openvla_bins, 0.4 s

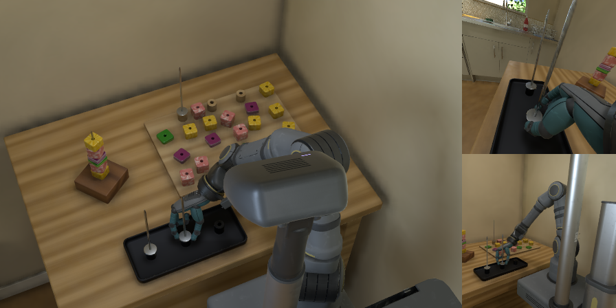R -106 185 1543, -7 92 38, -100 -9 4, 16, tips 13 19 104, 13 56 106, 5 38 53. Base. Camera 1368, 2 -62 -79

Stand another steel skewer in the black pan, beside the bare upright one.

129 125 129 128 128 128 67 128 122 129 128 135 129 128 128 128 128 128 128
